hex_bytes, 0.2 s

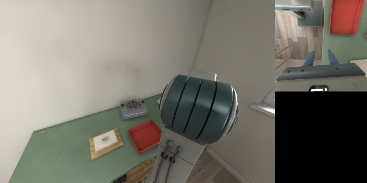R 283 429 416, 0 100 -1, -57 1 82, 44. Base. Camera 1532, 0 50 87, 100 0 0

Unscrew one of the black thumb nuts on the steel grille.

81FA5B8237FF7FCA4E996800800800
